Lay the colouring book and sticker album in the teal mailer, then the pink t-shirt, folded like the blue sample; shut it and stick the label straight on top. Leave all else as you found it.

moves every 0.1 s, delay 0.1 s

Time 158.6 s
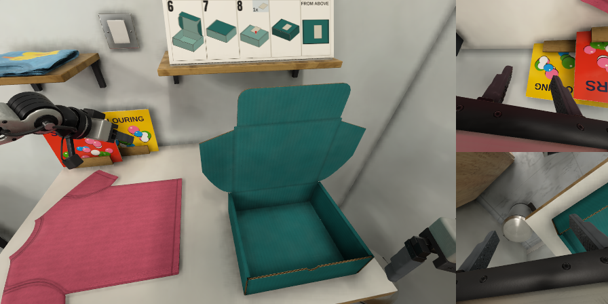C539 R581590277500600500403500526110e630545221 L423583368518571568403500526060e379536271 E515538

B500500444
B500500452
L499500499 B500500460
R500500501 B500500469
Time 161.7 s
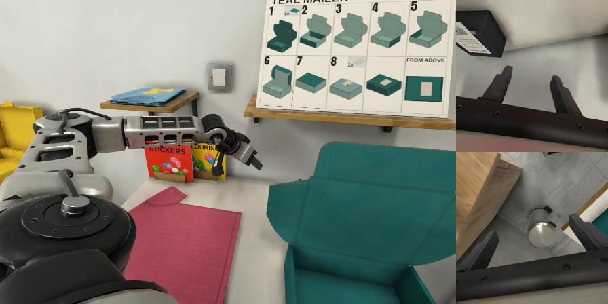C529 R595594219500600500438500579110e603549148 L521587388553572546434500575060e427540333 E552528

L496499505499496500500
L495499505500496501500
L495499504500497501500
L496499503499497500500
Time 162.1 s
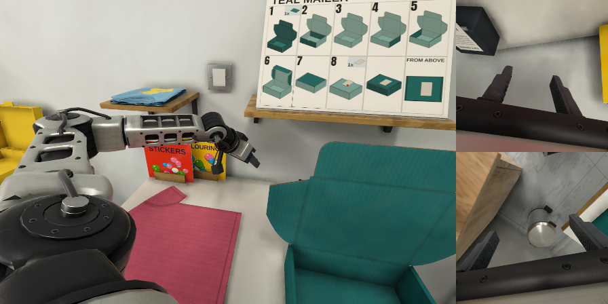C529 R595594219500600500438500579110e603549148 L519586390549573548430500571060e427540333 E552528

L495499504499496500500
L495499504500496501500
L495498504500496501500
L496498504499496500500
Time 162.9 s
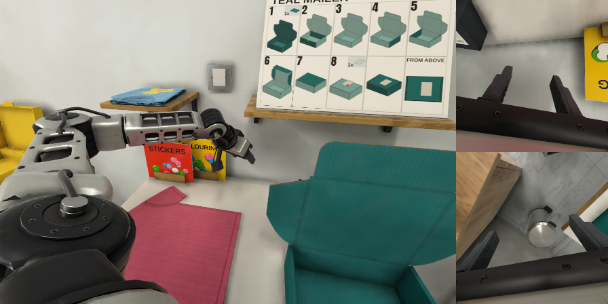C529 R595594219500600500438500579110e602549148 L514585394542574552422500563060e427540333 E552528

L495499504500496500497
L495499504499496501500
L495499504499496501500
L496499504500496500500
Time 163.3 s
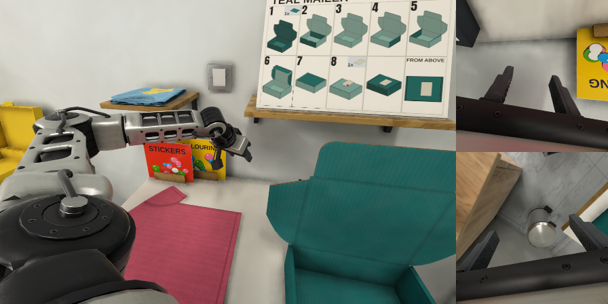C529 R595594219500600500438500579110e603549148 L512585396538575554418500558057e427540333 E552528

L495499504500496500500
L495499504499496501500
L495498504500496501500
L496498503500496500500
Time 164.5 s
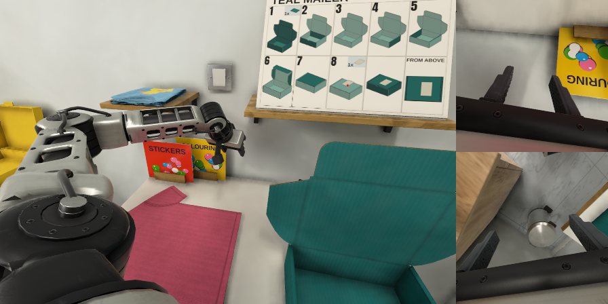C529 R595594219500600500438500579110e603549148 L506583400526576560409500541057e427540334 E552528

L495498504500496500500
L495498503500495500500
L495497504500495500500
L495497504500495500500
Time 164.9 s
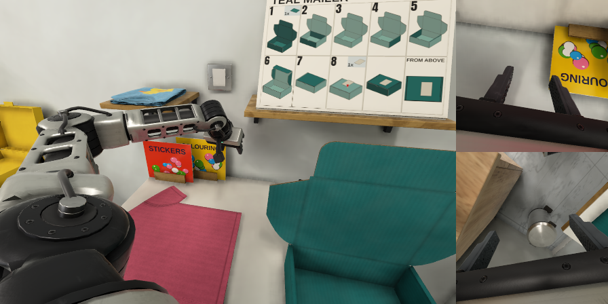C529 R595594219500600500438500579110e603549148 L504582402522576561406500534057e428540334 E552528

L495498503500495500500
L496498503500496500500
L496498504500496500500
L496497504500495500500
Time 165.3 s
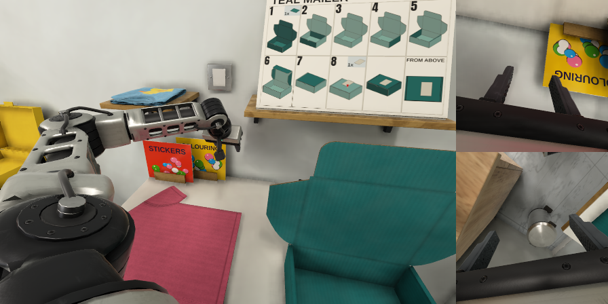C529 R595594219500600500438500579110e603549148 L502581404518576563404500528057e428540334 E552528

L495497503500495500500
L495498503500495500500
L496498504501495500497
L496497503500495500500
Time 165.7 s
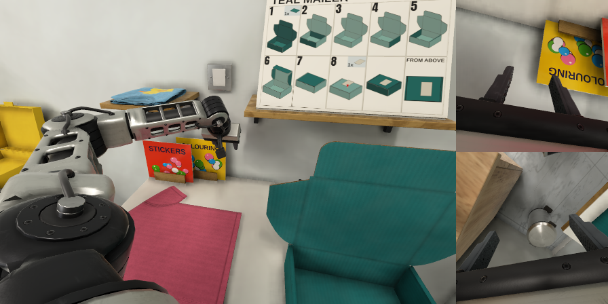C529 R595594219500600500438500579110e603549148 L499580405513576564402500520055e429541335 E552528

L495497503500495499500
L495497503500495499500
L495498504500494500500
L496498504501495500500
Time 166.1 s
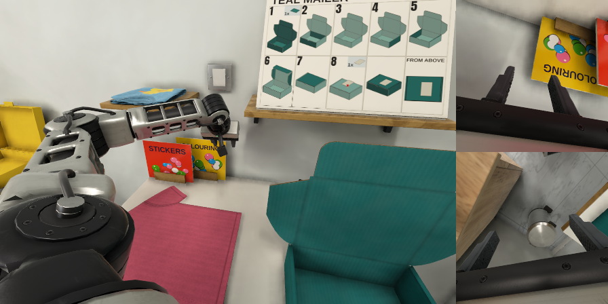C529 R595594219500600500438500579110e603549148 L497578407509576565401501512054e430541335 E552528

L495498503501495500500
L495497502500494499500
L496497503500494499500
L496497503500495500500
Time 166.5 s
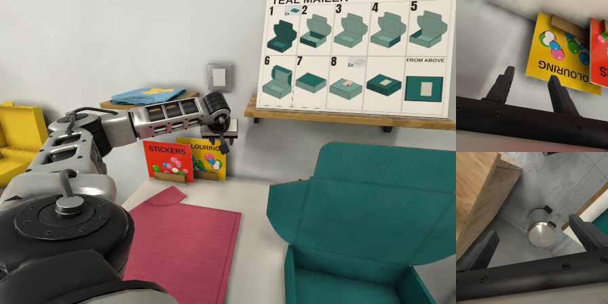C529 R595594219500600500438500579110e603549148 L495577408504575566400502504054e431541336 E552528

L495497503500495500500
L494497503500494499500
L495498503501494499500
L495498503501494499500
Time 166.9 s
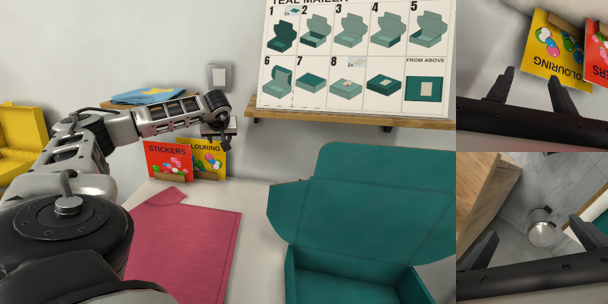C529 R595594219500600500438500579110e603549148 L493576409499575566400503495054e432542336 E552528

L495498503500494499500
L495497503500494499500
L495497503500494499500
L495498503500494500500
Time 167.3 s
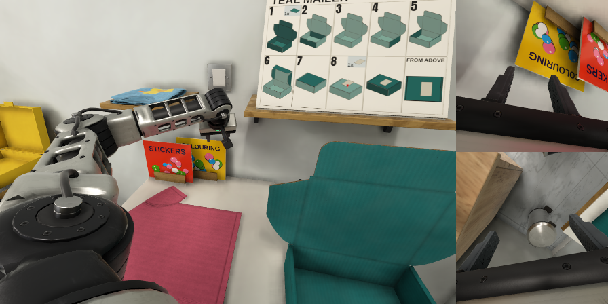C529 R595594219500600500438500579110e603549148 L491575411494575566401504486054e433542337 E552528

L495498503501494500500
L495497503501494499500
L495497503500493499497
L496497503500493499500
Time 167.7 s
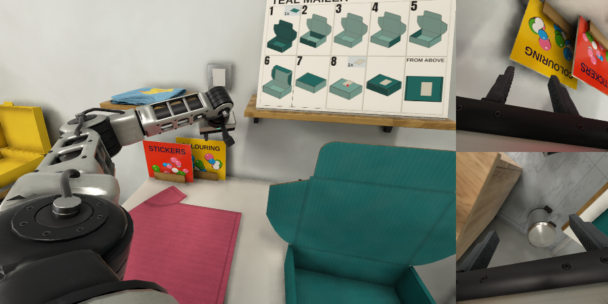C529 R595594219500600500438500579110e603549148 L488574412488574566403505476053e434542338 E552528

L496498503501493499500
L494498503501493498500
L494498502500493498500
L495498502500493499500
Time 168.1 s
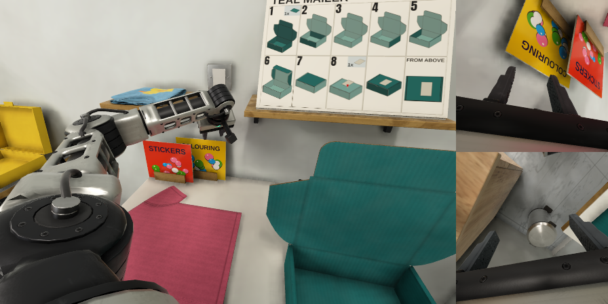C529 R595594219500600500438500579110e603549148 L486573413483574565406508466051e436543339 E552528

L495498503500493499500
L495498503501492499500
L495498503501491498500
L495498503500492498500
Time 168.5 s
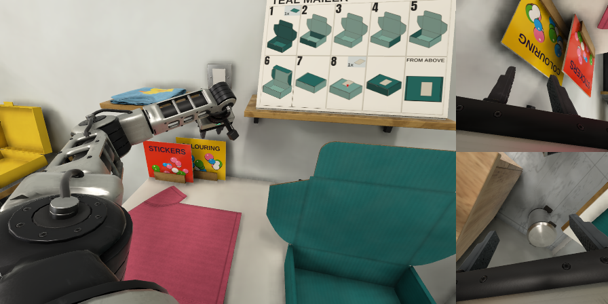C529 R595594219500600500438500579110e603549148 L484572415476574562412511454051e439544340 E552528

L495499503500491498500
L495499503501490498500
L495499503500490497500
L496500503500490497500
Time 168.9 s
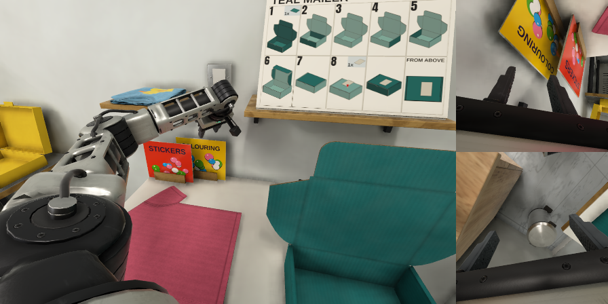C529 R595594219500600500438500579110e602549148 L482571416470575559419513443051e441544341 E552528

L495501503500489497500
L496502504500489497500
L496502503500490497500
L497503503499490497500
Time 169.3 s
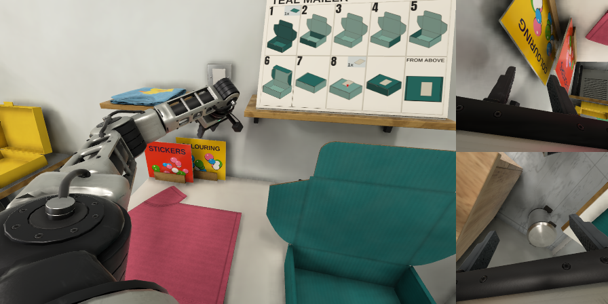C529 R595594219500600500438500579110e602549148 L480572417465577554430517430051e445545342 E552528

L498504503499490497500
L498505502499491497500
L498504502499492497500
L499504503499491496500
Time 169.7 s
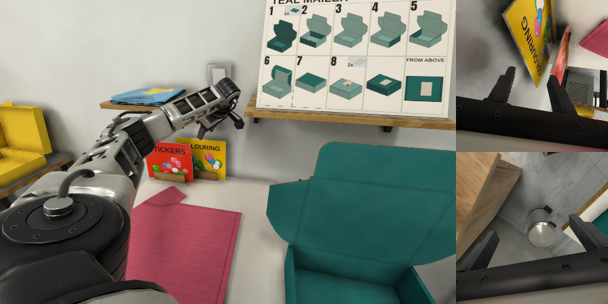C529 R595594219500600500438500579110e602549148 L479574418461579547442519421051e449546343 E552528

L500505503499491496500
L500505502499491496500
L500504501499492496500
L501503501499493496500
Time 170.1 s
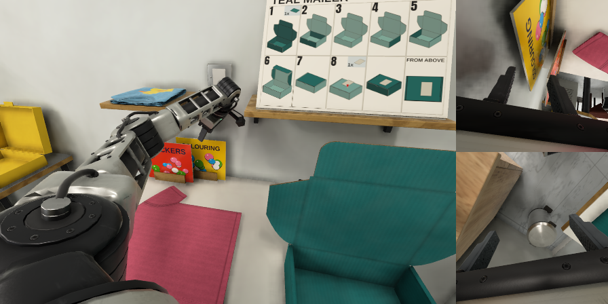C529 R595594219500600500438500579110e602549148 L479576419460583540455520413051e453546345 E552528

L501504502499493497500
L501504502499494497500
L501503501499495497500
L500502500500496498500
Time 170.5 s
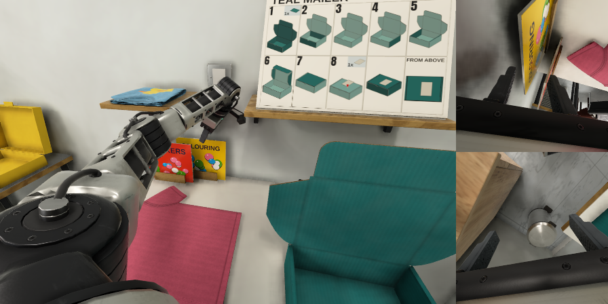C529 R595594219500600500438500579110e602549148 L479577420461585535465521409051e457546345 E552528

L500501500500497498500
L501501501499498498500
hold
hold
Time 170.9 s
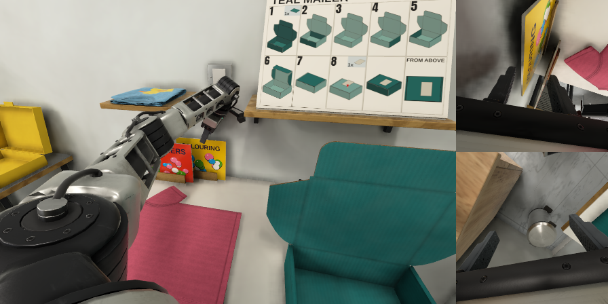C529 R595594219500600500438500579110e603549148 L479578420462587532469521407051e458546345 E552528

hold
L499501500
L499502501
L499503502501499500500
L500505503
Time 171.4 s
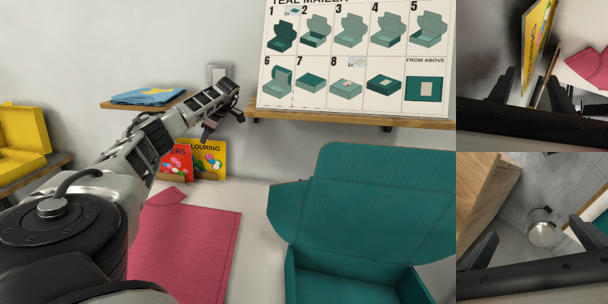C529 R595594219500600500438500579110e603549148 L479578421462587532469521407051e459546346 E552528

L500505503
L500505503
L499505502
L499505501
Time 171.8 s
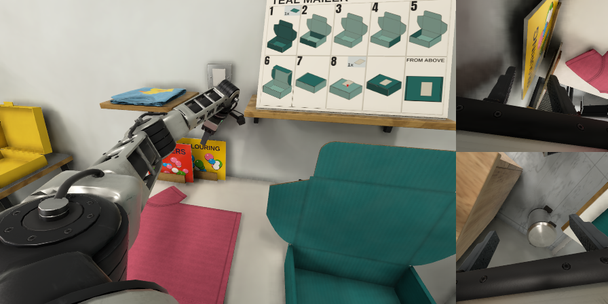C529 R595594219500600500438500579110e603549148 L479581422462586533470522407051e459547346 E552528

L500505501
L500506501
L500506500
L500505500
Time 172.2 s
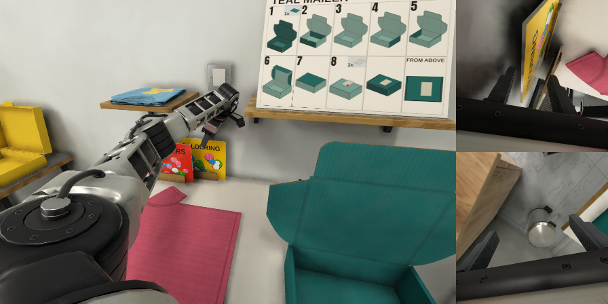C529 R595594219500600500438500579110e602549148 L479583422462586533470522407051e459548346 E552528

L500505500
L500506500
L500506500
L500505500
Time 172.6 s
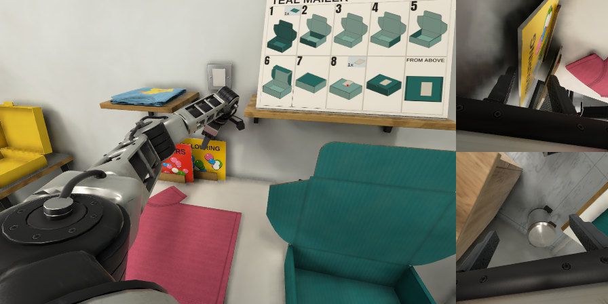C529 R595594219500600500438500579110e602549148 L479585422462586533470522407051e459549345 E552528

L500505500
hold
hold
hold
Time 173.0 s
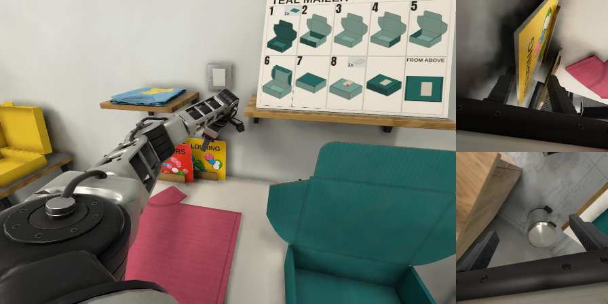C529 R595594219500600500438500579110e603549148 L479587422462586533470522407051e459549345 E552528

L501500500500500501494
hold
L501500499499500500494
L500499498
L500499498500500500494
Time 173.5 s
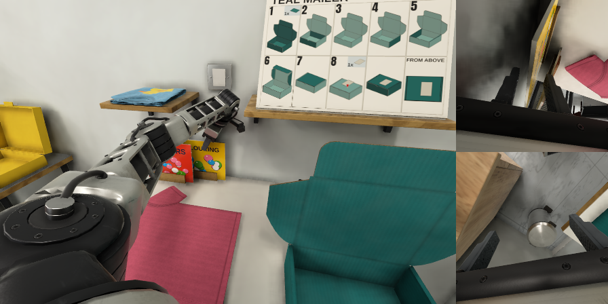C529 R595594219500600500438500579110e602549148 L479587422461586532470521407039e460549345 E552528

L499500499
L499501499500500500493
hold
hold
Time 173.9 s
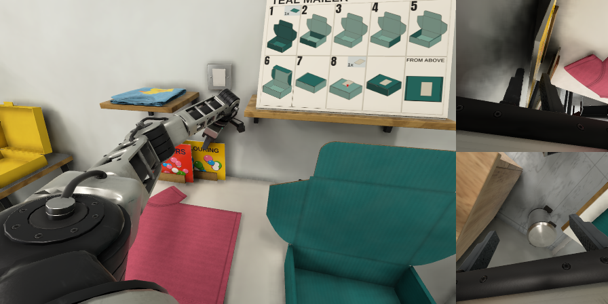C529 R595594219500600500438500579110e603549148 L479587421461586532470521407026e459549345 E552528

L500499500500500500494
hold
hold
L500500500500500500494
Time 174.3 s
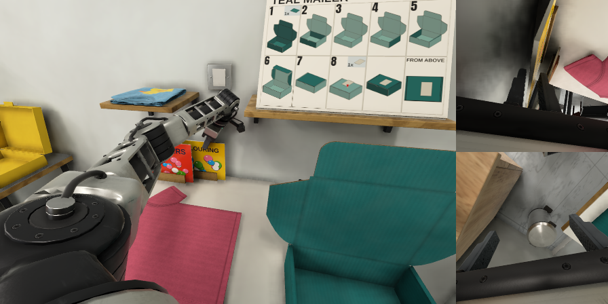C529 R595594219500600500438500579110e603549148 L479587421461586532470521407020e459549345 E552528

hold
L500500500500500500495
hold
L500500501500500500497
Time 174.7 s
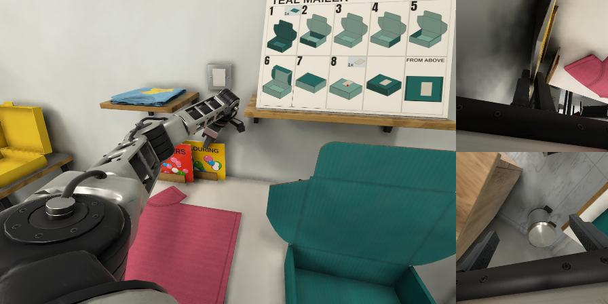C529 R595594219500600500438500579110e602549148 L479587421461586532470521407009e459549345 E552528

hold
hold
hold
hold
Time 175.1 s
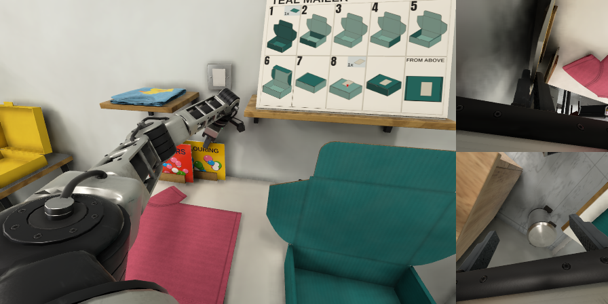C529 R595594219500600500438500579110e602549148 L479587421461587531471520406008e460549345 E552528

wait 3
L500500500
L500498500500502500500
L500496500
L500494499500502501497
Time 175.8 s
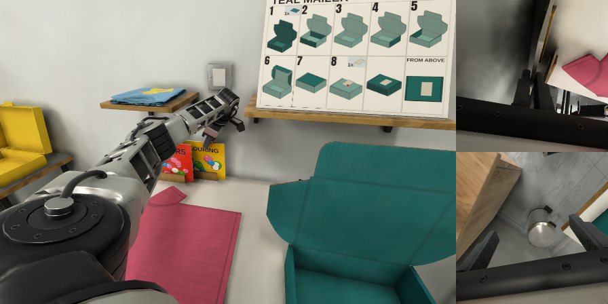C529 R595594219500600500438500579110e603549148 L479587421461587530471519406008e460549345 E552528

L500493498499501501500
L500493498499501501500
L500493499500502501500
L500493498500502501500
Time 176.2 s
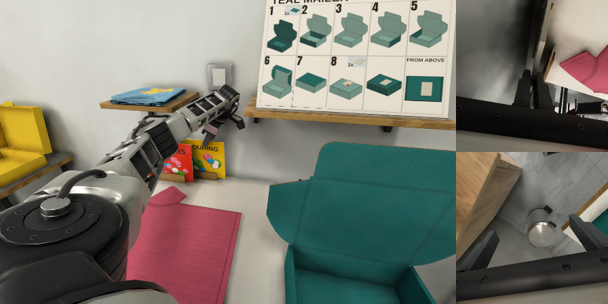C529 R595594219500600500438500579110e602549148 L478584420460588527472517405007e461548346 E552528

L500493498500501501500
L501493499500501500500
L500493499500502500500
L500494499500502501500
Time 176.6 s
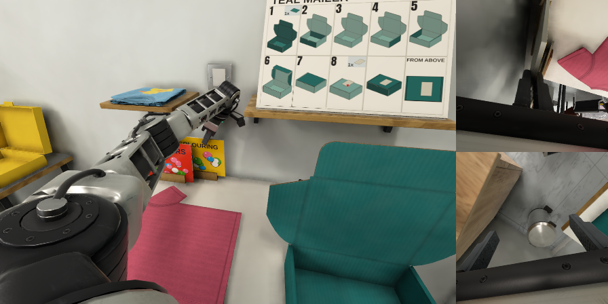C529 R595594219500600500438500579110e603549148 L478582419460588525473515405006e461547346 E552528

L500494500
L500493500
L500493500
L500493500500502500500
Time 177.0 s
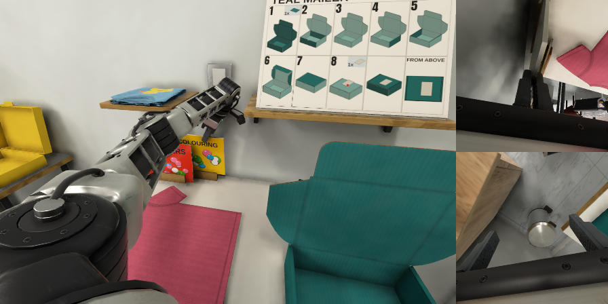C529 R595594219500600500438500579110e603549148 L478579418459588525473514405005e462546346 E552528

L500493500
L501493500
L499495500
L500497500500500501504
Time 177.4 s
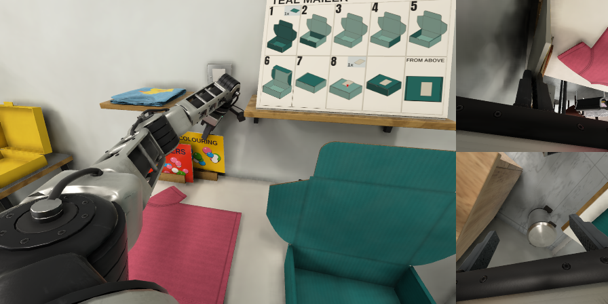C529 R595594219500600500438500579110e603549148 L478577418460588525471514405004e461545346 E552528

hold
L500500500500499500500
hold
hold
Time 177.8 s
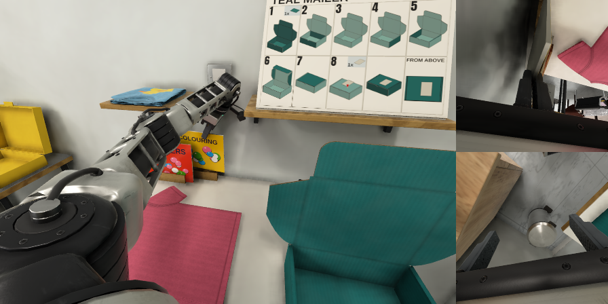C529 R595594219500600500438500579110e603549148 L478576418459588525472514405004e462545346 E552528

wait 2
L501500498500502500500
L501500496500503500500
L501499494500504500500
L503499493500506500500
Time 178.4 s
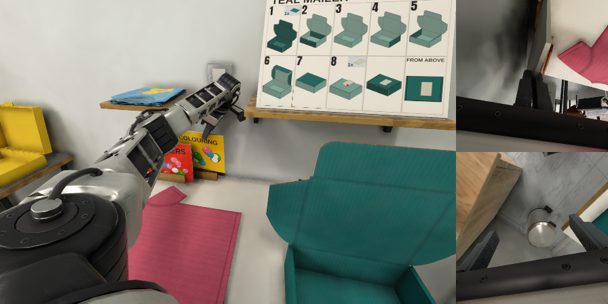C529 R595594219500600500438500579110e602549148 L478576418460588526470514406004e460545346 E552528

L503500492499507500500
L503500491499508500500
L503499490500509500500
L503499489500510500500
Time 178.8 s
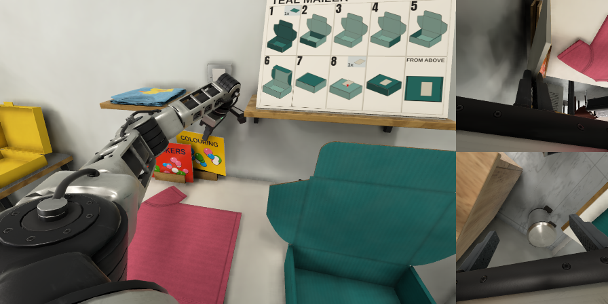C529 R595594219500600500438500579110e602549148 L480576414463588530460513409004e455546345 E552528

L503500489500510500500
L502500489500510500500
L502499489500511500500
L501499490500511500500
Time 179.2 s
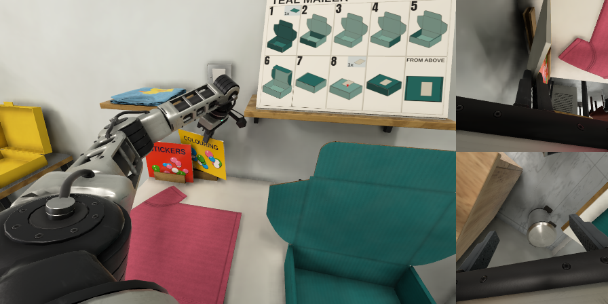C529 R595594219500600500438500579110e602549148 L481576409469588536444514418004e445545342 E552528

L500500490500510500500
L501500490500510500500
L501500490499510500500
L501500490499510500500
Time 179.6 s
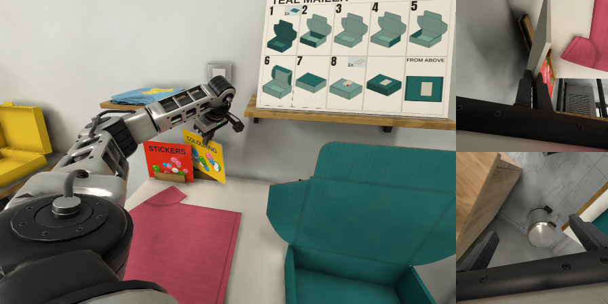C529 R595594219500600500438500579110e603549148 L482576405474588540433514427004e440544340 E552528

L500499490500510500500
L500499490500511500500
L500500490500511500500
L501500489500510500500
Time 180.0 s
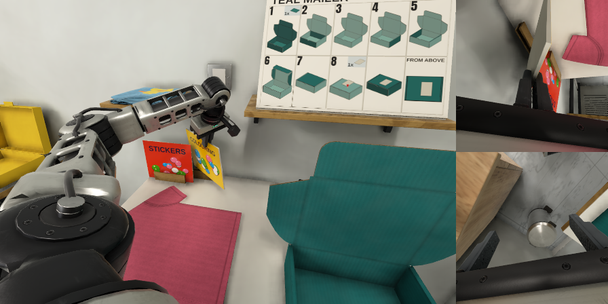C529 R595594219500600500438500579110e603549148 L482576400481588544422514439004e433542337 E552528

L501500489500510500500
L501500490500510500500
L501499490500510500500
L501499489500510500500
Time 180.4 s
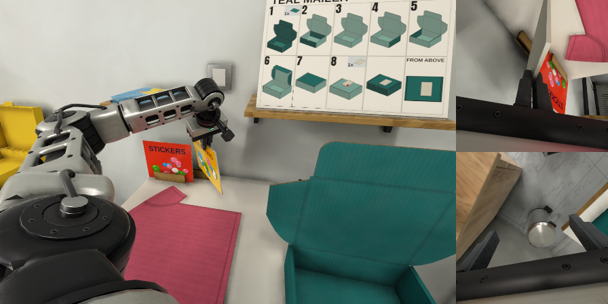C529 R595594219500600500438500579110e603549148 L482576396488588546413514452004e428539334 E552528

L501500489500511500500
L501500489500511500500
L500500487500510500500
L500499486500510500500
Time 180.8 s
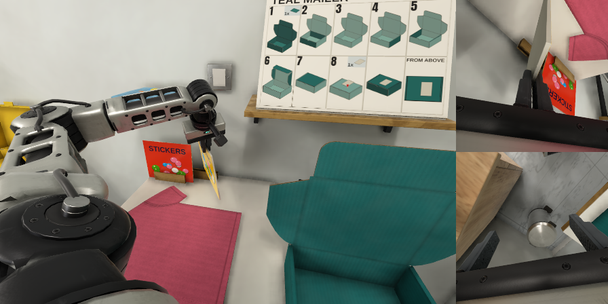C529 R595594219500600500438500579110e603549148 L483576391496588547407514467004e422536330 E552528

L500499485500510500500
L500499485500510500500e488497489
L500498485500509500500e489497489
L499497485500508500500e490495489
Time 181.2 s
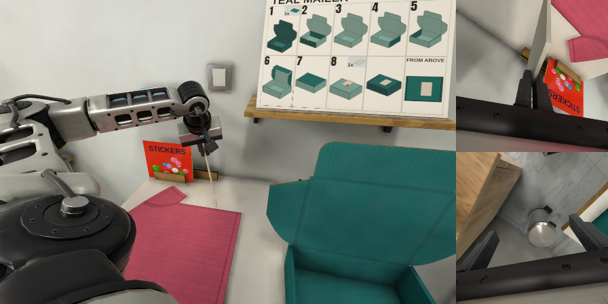C529 R595594219500600500438500579110e602549148 L483576384504588548403514482004e417533325 E552528

L499498486499508500500
L499497488500507500500
L499498490500505500500
L499499492500503500500
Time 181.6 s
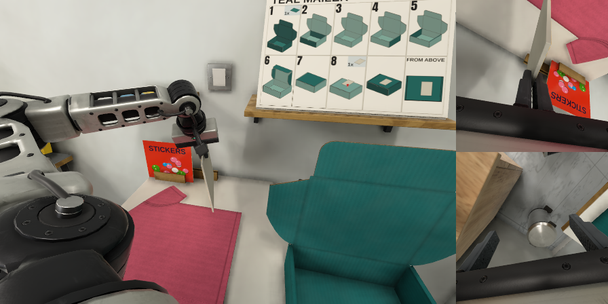C529 R595594219500600500438500579110e603549148 L483575378509588547401514494004e413531320 E552528

L500499496500502500500
hold
hold
hold
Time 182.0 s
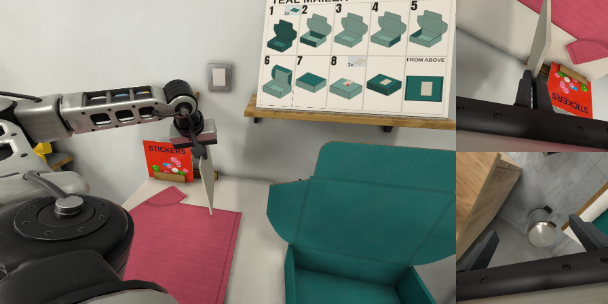C529 R595594219500600500438500579110e603549148 L482574376511588546401514497004e412530318 E552528

hold
B492500500
B478500500
B463500501
B451500501
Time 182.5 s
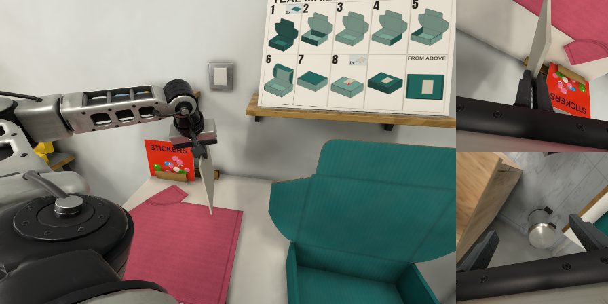C529 R595594219500600500438500579110e602549148 L482575376510588546401513497004e411530318 E552528

B445500500
B444500500
B449500501
B458500501
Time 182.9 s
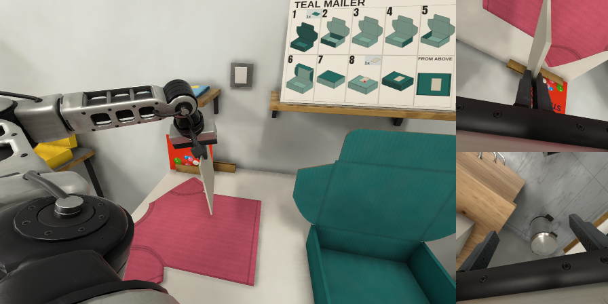C529 R595594219500600500438500579110e603549148 L482574376511588546401514497004e412530319 E552528

B470500500
B485500500
hold
hold
